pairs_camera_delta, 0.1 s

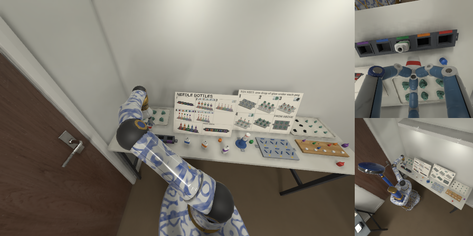R -198 41 806, 1 69 72, -73 -49 48, 9, tips 0 -14 131, 11 6 132, -11 6 132. Base. Camera 1509, 0 -69 -73

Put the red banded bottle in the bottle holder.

position x=-51 y=+8 z=-14 rotation rx=+0.0 ry=-3.1 rz=-2.6 grip=-9 thumb thumb_x=+0 thumb_y=+8 thumb_z=-5 index index_x=-12 index_y=-7 index_z=-9 middle middle_x=+12 middle_y=-7 middle_z=-8 | base forward=+0 left=+0 turn_left=+0.0
